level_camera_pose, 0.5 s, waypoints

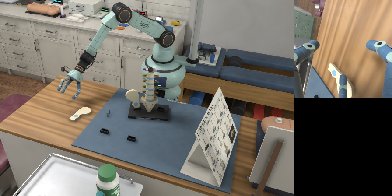R -466 955 1417, -47 64 -61, 39 77 50, 100, tips 0 -59 147, 50 29 147, -50 29 147. Base. Camera 1054, 2 57 82, 100 -3 0
R384739604453564439539577550100t500500500i500500500m500500500 B500500500

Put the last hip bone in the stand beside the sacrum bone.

R384738604453564439539577550101t500501500i499499500 B497565500
